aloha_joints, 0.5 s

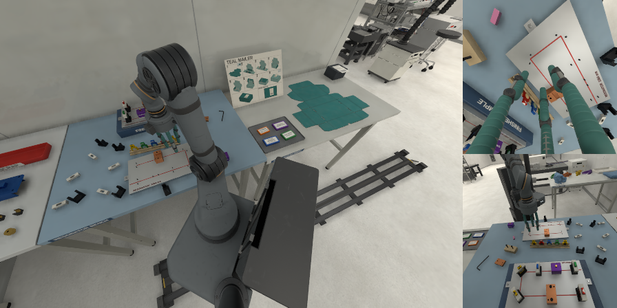R joints 56 -36 7 122 -16 58 -88, 405 -228 83, 1 -1 -100, -79 62 -1, 52. Torso joints 700. Base. Camera -32 101 664, 22 -54 -81, -92 -38 0
[0.982, -0.621, 0.120, 2.138, -0.272, 1.016, -1.536, 0.41, 0.700, 0.000, 0.000, 0.000]

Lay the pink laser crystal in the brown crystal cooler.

[1.285, -0.574, 0.160, 2.194, -0.238, 0.908, -2.033, 0.41, 0.700, 0.000, 0.000, 0.000]
